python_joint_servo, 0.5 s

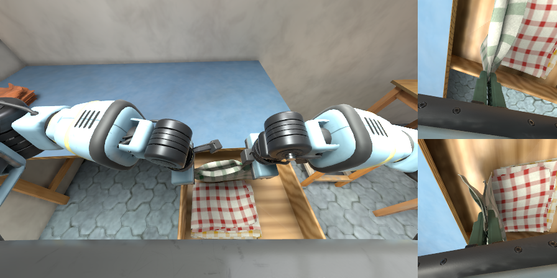R joints 106 41 -82 131 -111 90 173, 416 -122 847, 21 10 -97, -97 -8 -22, 5. L joints 115 27 -92 128 70 -89 15, 402 57 847, 23 -6 -97, -97 -8 -23, 4. Torso joints 356. Base. Head 0 52. Camera 207 0 1250, 62 0 -78, 0 -100 0
right.servo_j([1.843, 0.719, -1.425, 2.287, -1.945, 1.568, 3.015])
right.gripper.move(0.005)
left.servo_j([2.009, 0.472, -1.609, 2.226, 1.213, -1.545, 0.265])
left.gripper.move(0.004)
torso.move(0.356)
base.move(0.000, 0.000, 0.000)
head.move(-0.001, 0.902)

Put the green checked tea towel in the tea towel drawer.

right.servo_j([1.548, 0.701, -1.223, 2.404, -2.107, 1.750, 3.017])
right.gripper.move(0.000)
left.servo_j([1.966, 0.433, -1.661, 2.320, 1.129, -1.582, 0.407])
left.gripper.move(0.006)
head.move(-0.003, 0.900)
